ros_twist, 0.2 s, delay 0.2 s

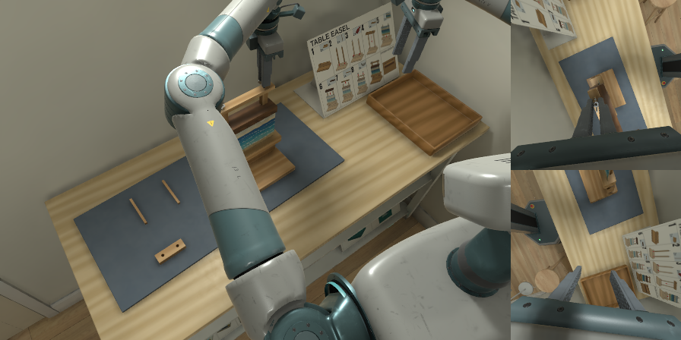R 633 -366 390, 0 0 -100, 97 -25 -1, 69. L 736 11 360, 2 -2 -100, -100 0 -2, 13. Base. Camera 11 326 1061, 53 -21 -82, -37 -93 -1

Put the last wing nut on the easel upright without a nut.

right_twist: {linear: {x: 0.000, y: 0.000, z: 0.000}, angular: {x: 0.00, y: 0.00, z: 0.00}}
right_gripper: {position: 0.069}
left_twist: {linear: {x: -0.001, y: -0.001, z: -0.019}, angular: {x: 0.00, y: 0.00, z: 0.00}}
left_gripper: {position: 0.000}
cmd_vel: {linear: {x: 0.000, y: 0.000}, angular: {z: 0.00}}
